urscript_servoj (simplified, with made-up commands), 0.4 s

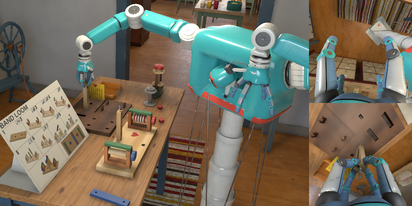R joints 52 95 -81 75 109 -64 46, 365 -650 165, 0 0 -100, 53 -85 0, 13, tips 0 -13 122, 16 0 123, 0 14 122, -16 0 123. L joints 96 75 -60 118 -62 103 -21, 349 270 434, 0 0 -100, 0 -100 0, 126, tips 0 73 123, 73 0 123, 0 -73 123, -73 0 123. Torso joints 548. Base. Camera 1258 755 915, -63 -63 -46, -73 68 6
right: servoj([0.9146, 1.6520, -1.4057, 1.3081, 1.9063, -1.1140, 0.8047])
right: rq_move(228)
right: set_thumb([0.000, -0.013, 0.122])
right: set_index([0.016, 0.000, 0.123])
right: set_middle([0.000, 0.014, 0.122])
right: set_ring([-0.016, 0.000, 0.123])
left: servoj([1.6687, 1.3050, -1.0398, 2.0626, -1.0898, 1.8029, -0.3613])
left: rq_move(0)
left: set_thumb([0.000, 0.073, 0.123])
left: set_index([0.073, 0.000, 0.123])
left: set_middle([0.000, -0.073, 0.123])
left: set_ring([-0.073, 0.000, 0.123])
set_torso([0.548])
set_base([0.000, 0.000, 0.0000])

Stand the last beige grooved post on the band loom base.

right: servoj([0.9321, 1.6747, -1.3921, 1.3216, 1.9046, -1.1465, 0.8076])
right: rq_move(255)
right: set_thumb([0.000, 0.000, 0.114])
right: set_index([-0.007, 0.000, 0.109])
right: set_middle([0.000, -0.008, 0.109])
right: set_ring([0.006, 0.000, 0.109])
set_base([0.000, 0.000, -0.0005])
